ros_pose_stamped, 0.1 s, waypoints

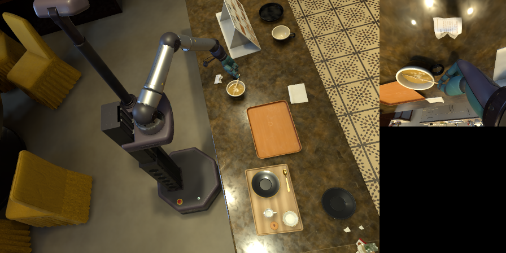R 541 295 72, 56 -78 -28, 1 34 -94, 0, tips 15 38 125, 17 51 125, 6 44 66, -10 40 59, -21 40 53. Base. Camera 440 -692 1532, -14 44 -89, 97 -13 -21
pose: {position: {x: 0.5407, y: 0.2953, z: 0.0716}, orientation: {x: -0.167, y: 0.781, z: -0.551, w: 0.241}}
gripper: {position: 0.0000}
thumb: {thumb_x: 0.0149, thumb_y: 0.0384, thumb_z: 0.1246}
index: {index_x: 0.0167, index_y: 0.0507, index_z: 0.1254}
middle: {middle_x: 0.0064, middle_y: 0.0440, middle_z: 0.0661}
ring: {ring_x: -0.0099, ring_y: 0.0404, ring_z: 0.0592}
little: {little_x: -0.0213, little_y: 0.0398, little_z: 0.0534}
base: {forward: 0.0000, left: 0.0000, turn_left: 0.000}

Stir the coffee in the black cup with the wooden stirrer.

pose: {position: {x: 0.5403, y: 0.2953, z: 0.0718}, orientation: {x: -0.169, y: 0.780, z: -0.551, w: 0.244}}
gripper: {position: 0.0002}
thumb: {thumb_x: 0.0159, thumb_y: 0.0462, thumb_z: 0.1225}
index: {index_x: 0.0176, index_y: 0.0443, index_z: 0.1226}
middle: {middle_x: 0.0064, middle_y: 0.0440, middle_z: 0.0651}
ring: {ring_x: -0.0095, ring_y: 0.0400, ring_z: 0.0595}
little: {little_x: -0.0209, little_y: 0.0395, little_z: 0.0535}
base: {forward: 0.0000, left: -0.0002, turn_left: 0.000}
